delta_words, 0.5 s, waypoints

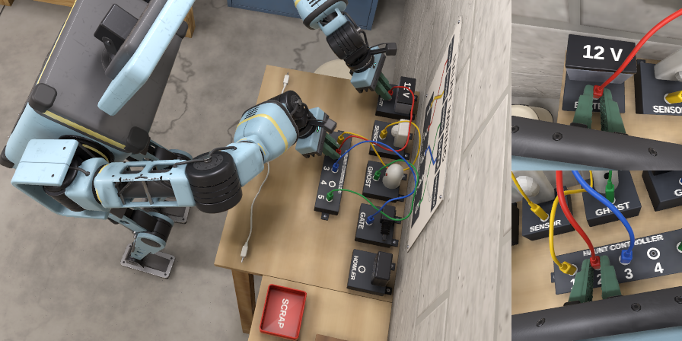R 177 1364 705, 63 76 -14, -22 0 -98, 12. L 323 1363 878, 60 77 -22, -35 0 -94, 12. Base. Camera 1412, -1 90 43, 100 2 0

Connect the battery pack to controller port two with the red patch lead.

R right 0 tipaway 0 open 15 L down 1 near 1 open 15 B500500500
